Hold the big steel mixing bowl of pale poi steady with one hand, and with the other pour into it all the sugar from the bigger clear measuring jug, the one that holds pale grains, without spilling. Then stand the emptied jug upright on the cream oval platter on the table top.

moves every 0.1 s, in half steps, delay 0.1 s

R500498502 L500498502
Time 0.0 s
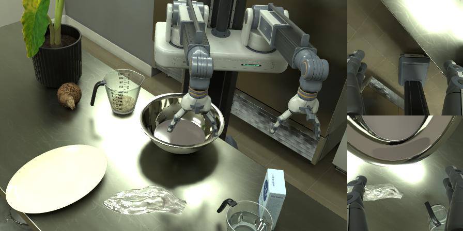C539 R536739532500600501600500502126t500425646i512574647m488574647e535683557 L620737534500600500400500499126t500575645i512426647m488426647e620680558

R500492502 L500492502
R500480502e500482500 L500478502e500480500
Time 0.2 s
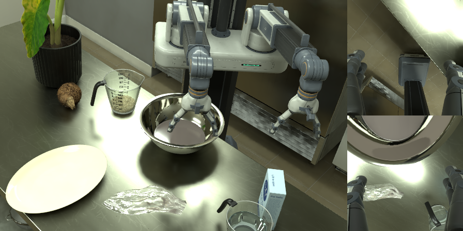C539 R536739532500600501600500502126t500425646i512574647m488574647e535683557 L620737534500600500400500499126t500575645i512426647m488426647e620680558

R500466502e500468500 L500466502e500468500
R500464502e500466500 L500464502e500466500
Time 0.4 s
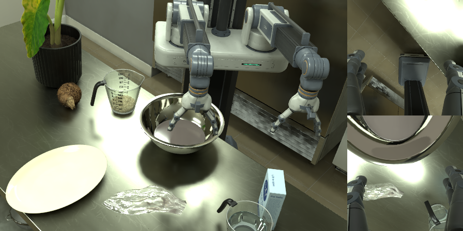C539 R536737532500600501600500502126t500425646i512574647m488574647e535681557 L620734534500600500400500499126t500575645i512426647m488426647e620679558

R500476502 L498476502
hold
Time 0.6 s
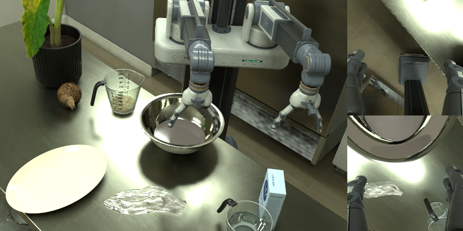C539 R536734532500600501600500502126t500425646i512574647m488574647e535678557 L620731534500600500400500499126t500575645i512426647m488426647e620675558

hold
L501496504
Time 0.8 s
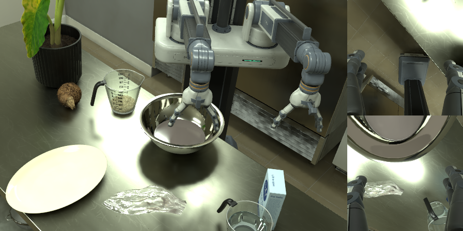C539 R536733532500600501600500502126t500425646i512574647m488574647e535677556 L620731534500600500400500499126t500575645i512426647m488426647e620674558

hold
hold
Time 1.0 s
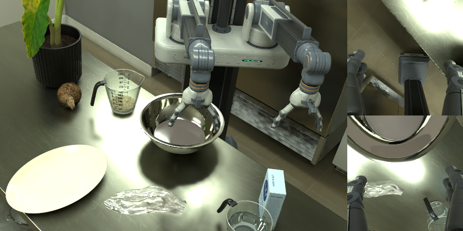C539 R536733532500600501600500502126t500425646i512574647m488574647e535677556 L620730534500600500400500499126t500575645i512426647m488426647e620674558

Rt500498499i500502499m500502499
Rt500491495i500509496m500509496
Rt500482488i500519489m500519489
Rt500477483i500524485m500524485
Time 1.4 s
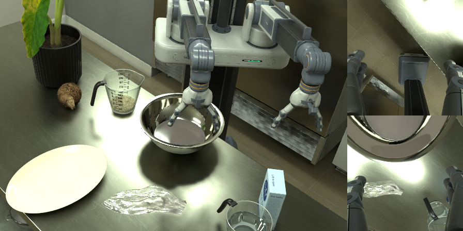C539 R536733532500600501600500502126t500423644i512576646m488576646e535677557 L620730534500600500400500499126t500575645i512426647m488426647e620674558

Rt500481484i500521485m500521485
Ri500513490m500513490
